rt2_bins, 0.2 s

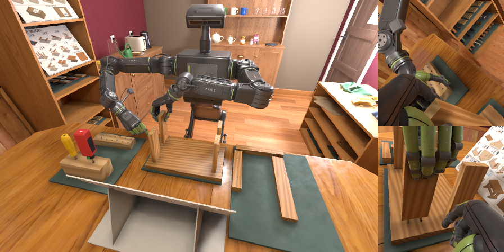R 389 -232 870, -27 33 -90, 60 79 11, 46, tips 15 5 121, 15 88 123, 6 43 74, -10 40 66, -22 39 59. L 372 -134 950, 12 -6 -99, 16 99 -4, 11, tips 17 -33 124, 20 -61 126, 5 -59 126, -12 -57 120, -28 -57 109. Base. Camera 1055 164 1397, -81 -20 -56, -24 97 0

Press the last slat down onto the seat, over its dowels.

0 128 128 128 128 128 128 134 128 128 128 128 128 128 128 128 128 128 128 128 128 128 128 128 128 127 128 127 128 255 128 128 128 128 128 128 128 128 128 128 128 128 128 128 128 128 128 128
